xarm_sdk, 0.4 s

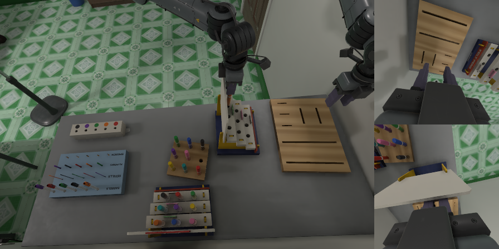R 184 -96 271, 0 0 -100, -100 6 0, 15. L 259 250 253, 0 0 -100, 0 -100 0, 39. Base. Camera 617 -210 838, -47 -7 -88, 3 99 -10
right.set_servo_cartesian([184.0, -95.6, 271.5, 179.8, 0.2, -93.5])
right.set_gripper_position(136)
left.set_servo_cartesian([258.9, 249.6, 252.6, 179.9, 0.2, -0.1])
left.set_gripper_position(353)
base.move(0.0, 0.0, 0.0)

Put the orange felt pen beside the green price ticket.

right.set_servo_cartesian([180.8, -97.8, 261.3, 179.9, 0.1, -93.5])
right.set_gripper_position(3)
left.set_servo_cartesian([259.7, 249.8, 252.8, 179.9, 0.1, -0.1])
base.move(0.0, -0.2, 0.0)
